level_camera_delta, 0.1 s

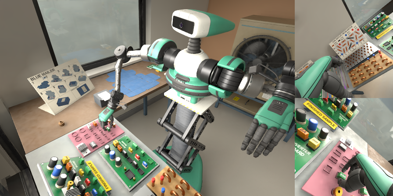R -247 757 754, 1 100 -1, -72 0 -69, 10, tips 15 29 125, 15 64 125, 6 43 74, -10 40 66, -21 39 59. L 328 390 349, 0 100 1, 73 0 69, 96, tips 15 12 123, 21 -106 124, 4 -106 125, -13 -107 122, -28 -104 102. Base. Camera 783, 0 57 82, 100 0 0

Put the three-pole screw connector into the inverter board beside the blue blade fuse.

R500502501500500500501t500499500i500500500m500500500r500500500l500500500 L500500500 B500500500
